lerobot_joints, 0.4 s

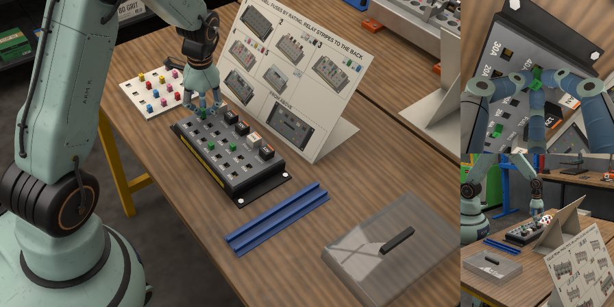R joints -13 20 112 -2 39 26, 423 102 81, 1 1 -100, 98 -20 0, 11, tips 0 -14 146, 11 7 146, -13 7 146. Torso joints 269. Base. Camera -138 -516 861, 48 45 -76, 68 -73 0
{"j1.pos": -12.9, "j2.pos": 20.2, "j3.pos": 112.3, "j4.pos": -2.1, "j5.pos": 38.9, "j6.pos": 26.1, "grip.pos": 8, "thumb_x.pos": 0.0, "thumb_y.pos": -13.5, "thumb_z.pos": 146.2, "index_x.pos": 11.3, "index_y.pos": 6.6, "index_z.pos": 146.2, "middle_x.pos": -12.6, "middle_y.pos": 6.8, "middle_z.pos": 146.2, "t1.pos": 268.8, "forward.pos": 0.0, "left.pos": 0.0, "turn_left.pos": 0.0}

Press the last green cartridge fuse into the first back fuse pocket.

{"j1.pos": -13.7, "j2.pos": 20.0, "j3.pos": 114.0, "j4.pos": -4.9, "j5.pos": 35.6, "j6.pos": 25.9, "grip.pos": 0, "thumb_x.pos": 0.0, "thumb_y.pos": -7.2, "thumb_z.pos": 143.2, "index_x.pos": 2.0, "index_y.pos": 1.6, "index_z.pos": 141.3, "middle_x.pos": -2.7, "middle_y.pos": 1.8, "middle_z.pos": 141.5, "t1.pos": 268.8, "forward.pos": 0.0, "left.pos": 0.0, "turn_left.pos": 0.0}
